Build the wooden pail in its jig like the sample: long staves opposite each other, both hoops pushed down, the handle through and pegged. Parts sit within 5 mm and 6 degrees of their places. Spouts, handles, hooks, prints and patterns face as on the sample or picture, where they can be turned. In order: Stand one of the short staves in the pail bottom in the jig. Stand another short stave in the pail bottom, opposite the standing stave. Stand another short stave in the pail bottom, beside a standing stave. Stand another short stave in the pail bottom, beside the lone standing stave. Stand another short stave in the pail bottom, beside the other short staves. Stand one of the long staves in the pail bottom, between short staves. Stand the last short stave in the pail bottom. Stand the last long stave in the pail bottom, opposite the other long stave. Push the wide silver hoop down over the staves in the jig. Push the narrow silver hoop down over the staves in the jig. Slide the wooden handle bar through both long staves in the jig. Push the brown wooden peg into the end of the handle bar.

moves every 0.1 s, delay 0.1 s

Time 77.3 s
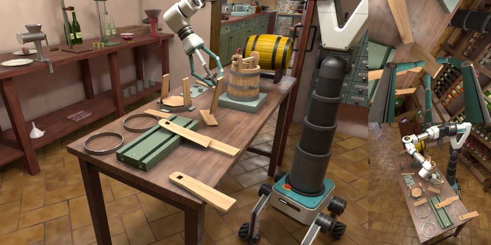C527 R532578499552578466567438459040t500479697i527510699m473510699e537496601

R515477565498514497500
R507480565498514498500
R497482566498514498500
R488484567498514498500
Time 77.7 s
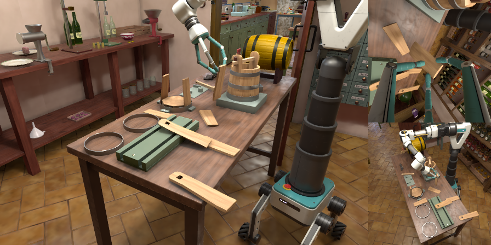C527 R534572519548576456558435451040t500479697i527510699m473510699e553495622

R481485567498514497500
R476487568498514497500
R474487568498514497500
R472488567498513498500
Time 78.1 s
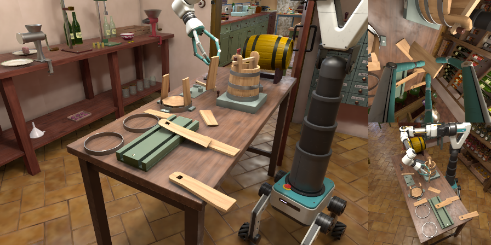C527 R528568536543574449550433445040t500479697i527510699m473510699e563494631

R471491565498513498500
R469495561498513498500
R465501556498514498500
R462508551498514498500
